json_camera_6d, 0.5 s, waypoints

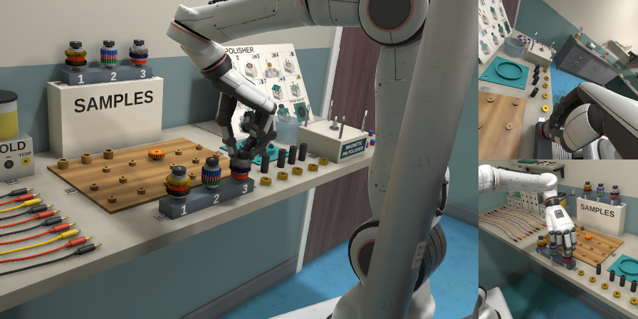R 7 -23 1077, -10 92 38, 95 -3 32, 16, tips 19 46 176, 35 81 178, 8 86 179, -14 60 80, -31 59 72. Base. Camera 463, 10 -93 -36
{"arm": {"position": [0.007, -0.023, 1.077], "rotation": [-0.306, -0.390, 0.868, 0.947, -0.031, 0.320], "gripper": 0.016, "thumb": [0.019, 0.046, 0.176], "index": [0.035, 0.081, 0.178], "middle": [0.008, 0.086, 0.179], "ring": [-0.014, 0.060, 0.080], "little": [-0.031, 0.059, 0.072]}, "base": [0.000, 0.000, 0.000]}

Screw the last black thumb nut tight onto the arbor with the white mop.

{"arm": {"position": [0.007, -0.023, 1.076], "rotation": [0.711, -0.190, 0.677, 0.697, 0.323, -0.641], "gripper": 0.001, "thumb": [0.027, 0.082, 0.163], "index": [0.030, 0.062, 0.170], "middle": [0.008, 0.065, 0.169], "ring": [-0.014, 0.061, 0.079], "little": [-0.030, 0.059, 0.072]}, "base": [0.000, 0.000, 0.000]}
